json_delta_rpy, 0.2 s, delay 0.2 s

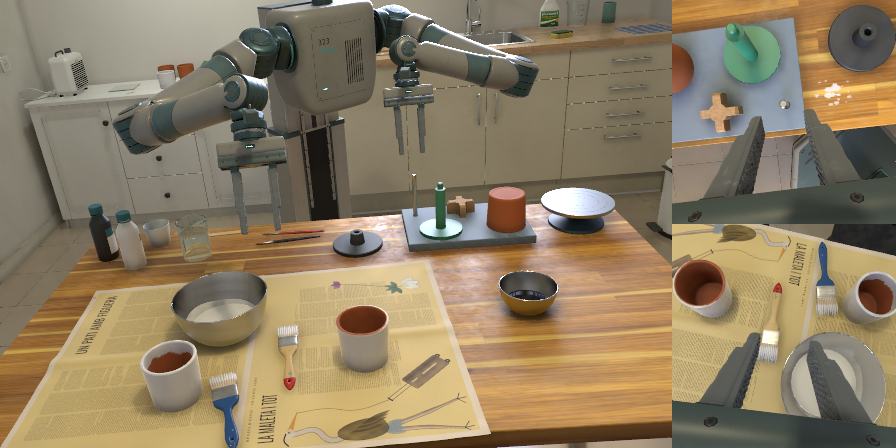R 631 -559 250, 41 -22 -88, -48 -88 0, 52. L 411 10 207, 25 -16 -96, -55 -83 0, 44. Base. Camera 1591 -987 731, -77 48 -43, 56 82 -9

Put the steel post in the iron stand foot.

{"left": {"position": {"x": 5.8, "y": -4.3, "z": -24.7}}}
